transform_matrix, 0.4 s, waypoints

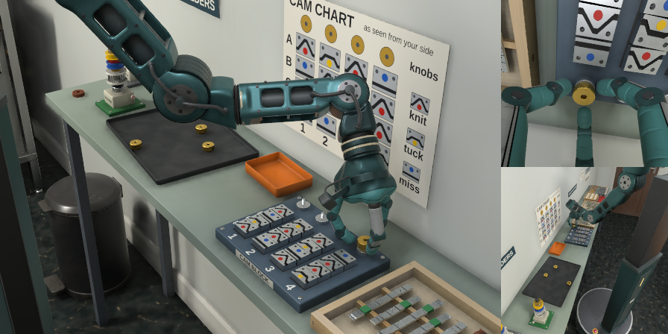R 583 -38 51, 8 0 -100, -30 95 -2, 34, tips 0 -26 153, 22 13 152, -22 13 153. Base. Camera 462 -976 729, -7 86 -50, 100 7 -1
matrix: -0.951 -0.298 0.084 0.583 -0.299 0.954 0.002 -0.038 -0.081 -0.023 -0.996 0.051; gripper: 0.034; thumb: 0.000 -0.026 0.153; index: 0.022 0.013 0.152; middle: -0.022 0.013 0.153
base: 0.000 0.000 0.000

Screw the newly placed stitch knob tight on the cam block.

matrix: -0.759 -0.650 0.043 0.583 -0.651 0.759 0.000 -0.039 -0.033 -0.028 -0.999 0.048; index: 0.021 0.012 0.152
